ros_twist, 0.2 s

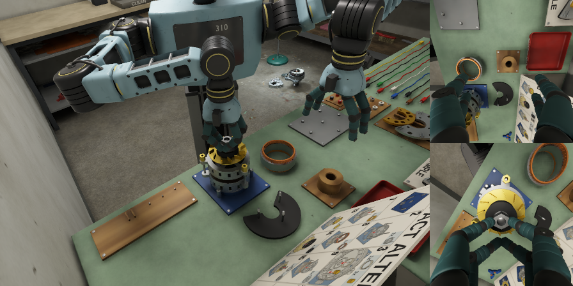R 403 -6 167, 0 0 -100, 37 93 0, 18, tips 19 -17 130, 19 17 131, -19 5 127, -19 -5 127. L 432 244 219, 0 0 -100, 87 48 0, 108, tips 19 62 131, 19 -62 132, -19 -62 132, -19 62 131. Base. Camera 917 -51 611, -76 3 -65, 11 99 -9

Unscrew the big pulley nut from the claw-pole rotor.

right_twist: {linear: {x: -0.001, y: -0.002, z: -0.003}, angular: {x: 0.00, y: 0.00, z: -0.18}}
right_gripper: {position: 0.024}
right_thumb: {thumb_x: 0.000, thumb_y: -0.046, thumb_z: 0.011}
right_index: {index_x: 0.000, index_y: 0.066, index_z: 0.018}
right_middle: {middle_x: 0.000, middle_y: 0.050, middle_z: 0.018}
right_ring: {ring_x: 0.000, ring_y: -0.050, ring_z: 0.018}
left_twist: {linear: {x: 0.000, y: 0.000, z: 0.000}, angular: {x: 0.00, y: 0.00, z: 0.00}}
left_gripper: {position: 0.109}
left_thumb: {thumb_x: 0.000, thumb_y: 0.000, thumb_z: 0.000}
left_index: {index_x: 0.000, index_y: 0.000, index_z: 0.000}
left_middle: {middle_x: 0.000, middle_y: 0.000, middle_z: 0.000}
left_ring: {ring_x: 0.000, ring_y: 0.000, ring_z: 0.000}
cmd_vel: {linear: {x: 0.000, y: 0.000}, angular: {z: 0.00}}
